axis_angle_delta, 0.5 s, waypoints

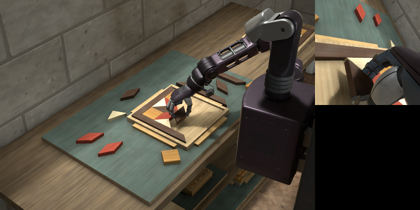R 432 -248 891, 0 0 -100, 82 57 0, 35, tips 12 14 105, 20 61 105, 6 61 106, -9 36 47, -18 35 43. Base. Camera -150 959 1924, 39 -70 -60, -88 -48 -1

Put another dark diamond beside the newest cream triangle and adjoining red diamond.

position: 0.0 0.2 -1.8; rotation: 0.07 -0.01 -1.00 0.4; gripper: 2.0; thumb: 0.1 1.3 -0.2; index: -0.1 -0.7 -0.1; middle: 0.0 -0.6 -0.1; ring: 0.0 0.0 0.0; little: 0.1 -0.1 0.1
base: 0.0 0.0 0.0
